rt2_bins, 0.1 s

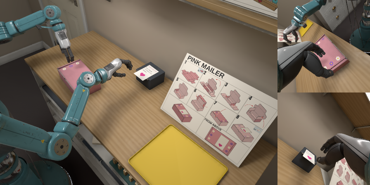R 656 -179 977, 70 -5 -71, 71 -5 71, 27, tips 15 26 125, 21 68 126, 4 68 125. L 521 155 958, 2 16 -99, 11 98 16, 66, tips 15 -6 124, 21 -87 126, 4 -87 126. Base. Camera 157 -797 1630, 48 51 -71, 73 -69 0

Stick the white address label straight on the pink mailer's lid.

0 131 128 124 128 124 128 185 128 128 128 128 128 128 128 128 128 128 128 128 128 128 128 80 128 128 128 128 128 128 128 128 128 128 128 128
